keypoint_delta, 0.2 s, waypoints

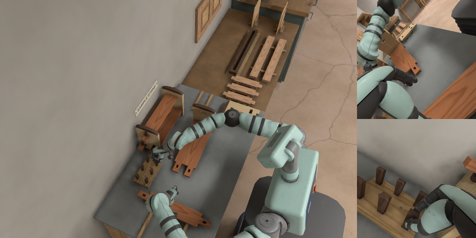R -154 1487 847, -16 93 -32, -90 0 43, 0, tips 13 30 105, 13 49 105, 5 36 61. L -64 1407 595, 0 100 0, -42 0 -91, 81, tips 13 10 103, 18 -85 105, 3 -90 105. Base. Camera 2363, -2 80 60, 100 3 0

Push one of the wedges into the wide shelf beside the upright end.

R500500500504499498496499502t500510497i501491497m500500497 L500500500t500500500i500497498m500500500 B500500500
